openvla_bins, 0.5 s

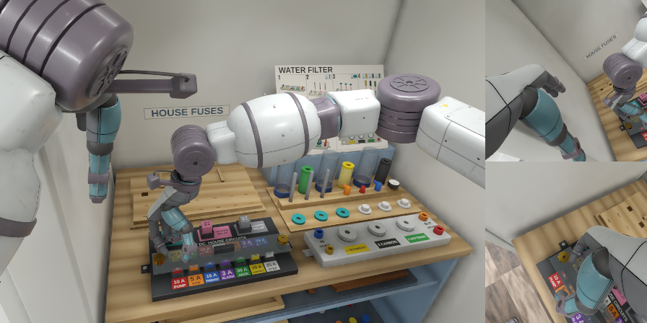R -151 209 727, 20 98 8, -71 9 70, 41, tips 22 17 145, 21 103 146, 9 54 93. L -208 -14 461, -25 72 65, 32 70 -64, 119, tips 22 14 152, 30 -130 154, 6 -130 154. Base. Camera 650, 7 -85 -52

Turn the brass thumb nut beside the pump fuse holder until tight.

111 142 102 128 128 128 81 128 128 128 128 127 128 128 128 128 128 128 128 128 128 128 255 128 128 128 128 128 128 128 128 128 128 128 128
